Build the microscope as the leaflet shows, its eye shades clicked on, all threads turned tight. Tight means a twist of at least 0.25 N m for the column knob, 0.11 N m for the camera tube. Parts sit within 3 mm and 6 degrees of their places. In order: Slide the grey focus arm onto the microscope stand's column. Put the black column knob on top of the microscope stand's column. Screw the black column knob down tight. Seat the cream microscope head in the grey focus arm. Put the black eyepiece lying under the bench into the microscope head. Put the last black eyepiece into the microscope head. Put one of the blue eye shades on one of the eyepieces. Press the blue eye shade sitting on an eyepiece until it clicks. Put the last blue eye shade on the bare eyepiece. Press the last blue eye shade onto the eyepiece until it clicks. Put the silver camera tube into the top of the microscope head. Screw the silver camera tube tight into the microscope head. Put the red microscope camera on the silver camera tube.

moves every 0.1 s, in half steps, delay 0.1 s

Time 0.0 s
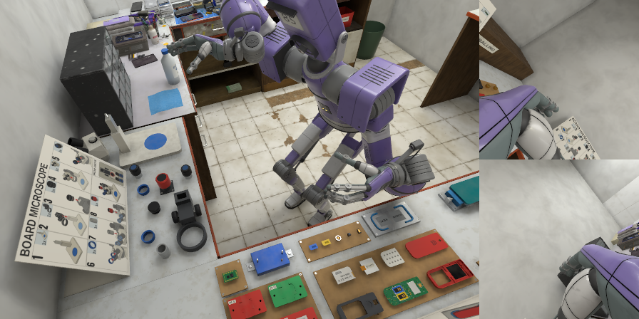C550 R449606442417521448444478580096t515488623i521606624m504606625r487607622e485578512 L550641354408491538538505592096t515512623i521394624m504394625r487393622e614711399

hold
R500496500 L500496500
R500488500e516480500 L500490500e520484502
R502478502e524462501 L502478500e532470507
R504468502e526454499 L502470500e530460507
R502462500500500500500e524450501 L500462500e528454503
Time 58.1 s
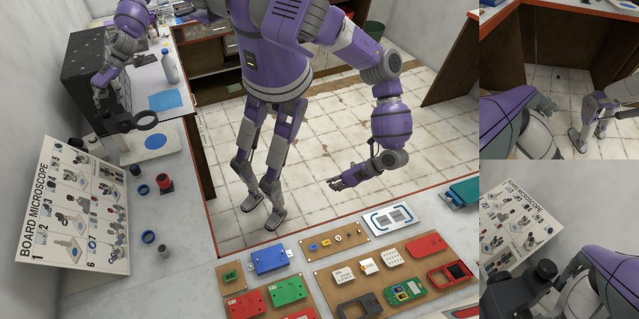C550 R367652455481596480435472429039t515509624i514583625m507543574r490540566e409583549 L584722412491577563580468550096t515512623i521394624m504394625r487393622e600625441

Ri501501500
R502500498
R510500492
R520500486
R528500495
R534500505
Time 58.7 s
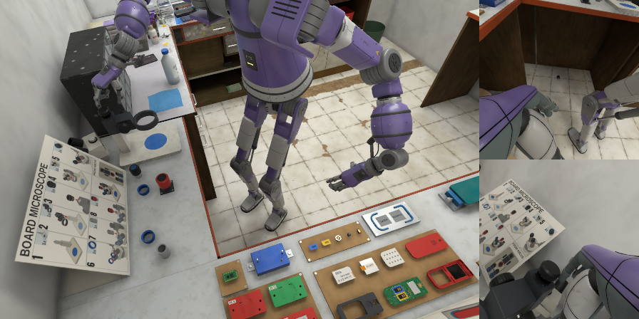C550 R370652454481596480435472429040t515509624i514585625m507543574r490540566e408583549 L584722412491577563580468550096t515512623i521394624m504394625r487393622e600625441

R540498499
R540498485i503497501
R537500469
R525502459i503503501
R505502458i502506500
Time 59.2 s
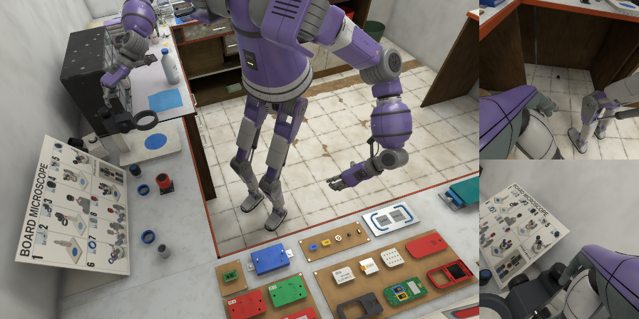C550 R378652452481596480435472430036t515509624i515578626m507543574r490540566e407583547 L584722412491577563580468550096t515512623i521394624m504394625r487393622e600625441

R489500462i502509500
R475500471i501511500
R466500483i499509500
R462500497i499508499
R460500511
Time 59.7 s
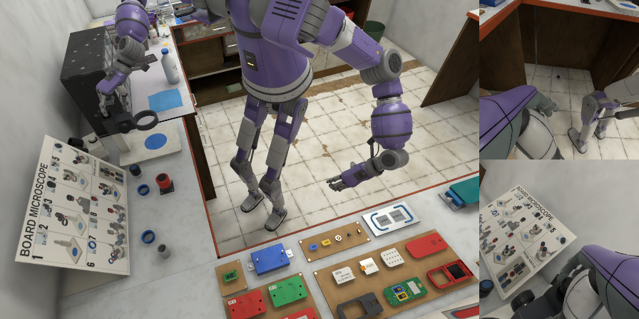C550 R374652444481596480436472429041t515509624i518586626m507543574r490540566e402582541 L584722412491577563580468550096t515512623i521394624m504394625r487393622e600625441

R469500525i498501499
R481500532i498499500
R495500536i498496500
R509500534i498494501
R523500528i499492501
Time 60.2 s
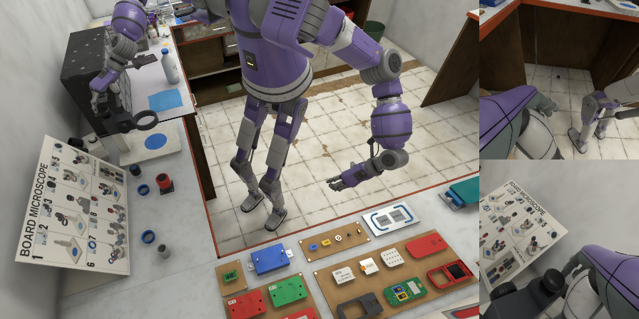C550 R369652451481596480435472429044t515509624i515592624m507543574r490540566e407582547 L584722412491577563580468550096t515512623i521394624m504394625r487393622e600625441

R534500519i500490501
R540500503i502489501
R542502487i503489501
R539502469i503493500
R527502459i503498500
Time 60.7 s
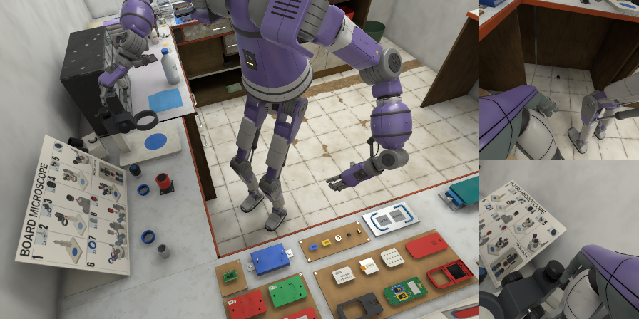C550 R377652454481596480434472430037t515509624i514579625m507543574r490540566e408583549 L584722413491577563580468550096t515512623i521394624m504394625r487393622e600625441

R505502460i502502500
R491500464i501505501
R477500472i500508501
R466500481i499510500
R458500497i498511500
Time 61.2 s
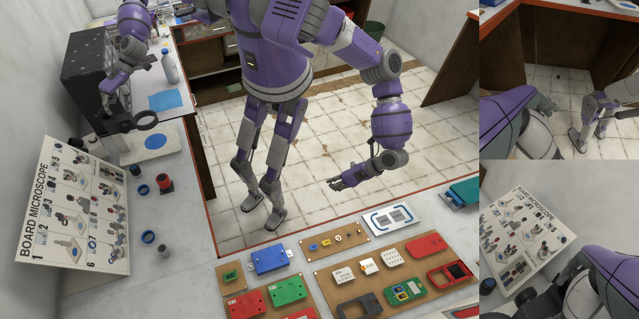C550 R376653444481596480436472429036t515509624i518577626m507543574r490540566e402583541 L584722412491577563580468550096t515512623i521394624m504394625r487393622e600625441

R458500513i498510499
R465498527i498506499
R479498536i497501499
R495500538i497497500
R505500536i498495501
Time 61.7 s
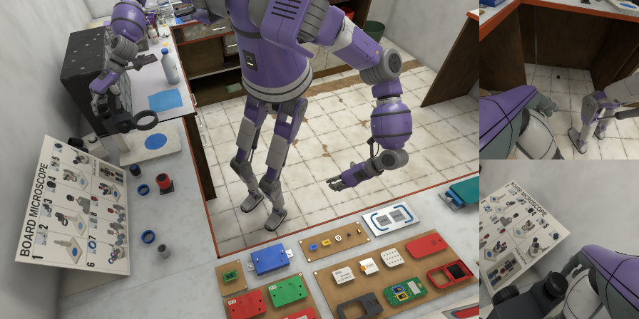C550 R368653449481596480435472429043t515509624i515591624m507543574r490540566e405582545 L584722412491577563580468550096t515512623i521394624m504394625r487393622e600625441

R499500530i500493501
R489500524i501491501
R490500514i501495500
Ri501498500
R498500500i501500500
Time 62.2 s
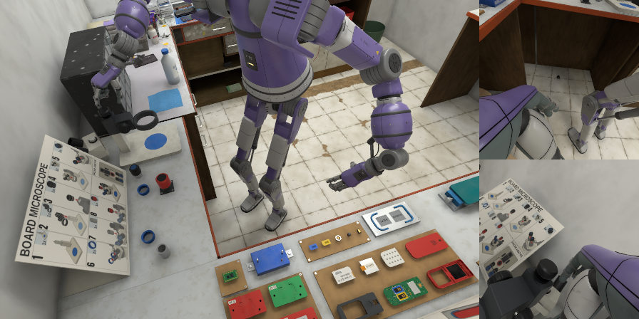C550 R367653456481596480435472429039t515509624i514584625m507543574r490540566e409582549 L584722412491577563580468550096t515512623i521394624m504394625r487393622e600625441

hold
R502500498i500501500
R510500490
R518500484
R526500493
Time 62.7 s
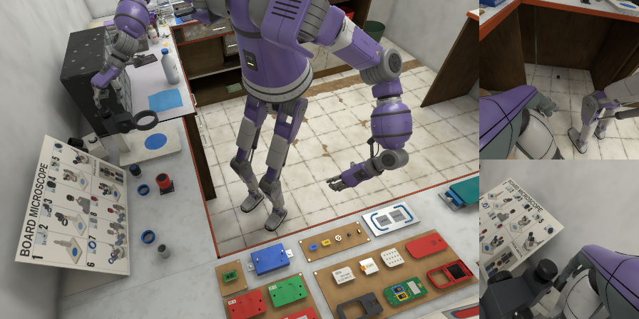C550 R369653454481596480435472429039t515509624i515584625m507543574r490540566e408582548 L584722412491577563580468550096t515512623i521394624m504394625r487393622e600625441

R532500503500498498500
R540500499i502498500
R542498487
R539500469i504498501
R525502457500496500500i504503501
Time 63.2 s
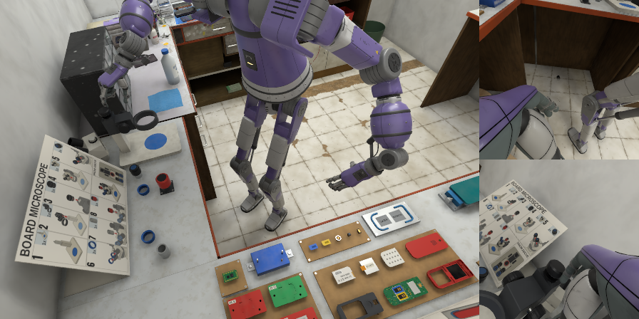C550 R377652454481596480434473430037t515509624i514580625m507543574r490540566e408582549 L584722413491577563580468550096t515512623i521394624m504394625r487393622e600625441

R503502458i503506501
R489500464i501509500
R475500473i500510500
R466500483
R462500497i499506500
